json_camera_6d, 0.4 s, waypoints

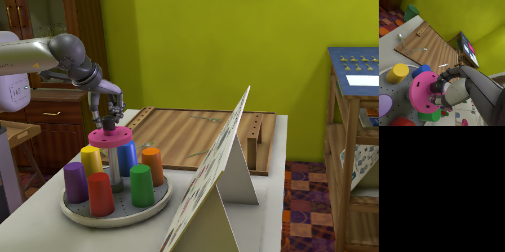R -187 -12 959, 3 93 35, 57 -31 76, 35, tips 12 15 105, 20 63 105, 5 63 105, -9 34 55. Base. Camera 1336, -4 -93 -37
{"arm": {"position": [-0.187, -0.012, 0.959], "rotation": [-0.821, -0.178, 0.542, 0.570, -0.308, 0.762], "gripper": 0.035, "thumb": [0.012, 0.015, 0.105], "index": [0.020, 0.063, 0.105], "middle": [0.005, 0.063, 0.105], "ring": [-0.009, 0.034, 0.055]}, "base": [0.000, 0.000, 0.000]}

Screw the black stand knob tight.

{"arm": {"position": [-0.186, -0.013, 0.961], "rotation": [-0.970, 0.127, -0.206, -0.238, -0.342, 0.909], "gripper": 0.035, "thumb": [0.012, 0.014, 0.105], "index": [0.020, 0.062, 0.105], "middle": [0.005, 0.062, 0.105], "ring": [-0.009, 0.034, 0.055]}, "base": [0.000, 0.000, 0.000]}
